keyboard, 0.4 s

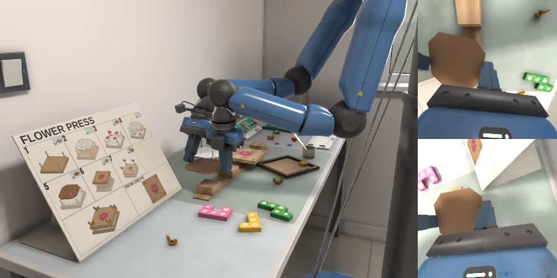R -68 361 1055, -29 88 -37, -80 -1 60, 0. L 44 365 983, 5 98 19, 80 7 -59, 0. Base. Camera 443, 0 27 96, 100 2 0

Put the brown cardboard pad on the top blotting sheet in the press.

R> a2 f1 w53 q2 L> w55 q2
